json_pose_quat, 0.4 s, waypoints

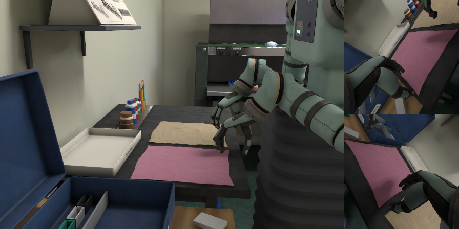R 260 -86 96, 0 0 -100, 95 31 0, 46, tips 13 10 104, 18 69 105, 4 69 106. L 255 136 96, 0 0 -100, -95 30 0, 46, tips 13 -10 104, 18 -69 106, 4 -68 105. Base. Camera 336 953 413, 10 -96 -26, -99 -10 0
{"right": {"position": [0.260, -0.086, 0.096], "rotation": [0.000, 0.585, 0.811, -0.001], "gripper": 0.046, "thumb": [0.013, 0.010, 0.104], "index": [0.018, 0.069, 0.105], "middle": [0.004, 0.069, 0.106]}, "left": {"position": [0.255, 0.136, 0.096], "rotation": [0.001, 0.590, -0.807, 0.002], "gripper": 0.046, "thumb": [0.013, -0.010, 0.104], "index": [0.018, -0.069, 0.106], "middle": [0.004, -0.068, 0.105]}, "base": [0.000, 0.000, 0.000]}

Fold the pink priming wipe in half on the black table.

{"right": {"position": [0.259, -0.089, 0.096], "rotation": [0.000, 0.585, 0.811, 0.001], "thumb": [0.013, 0.011, 0.104], "index": [0.018, 0.068, 0.105], "middle": [0.004, 0.068, 0.106]}, "left": {"position": [0.254, 0.133, 0.097], "rotation": [-0.001, 0.590, -0.807, 0.002], "thumb": [0.013, -0.010, 0.105]}, "base": [0.005, 0.012, -0.022]}
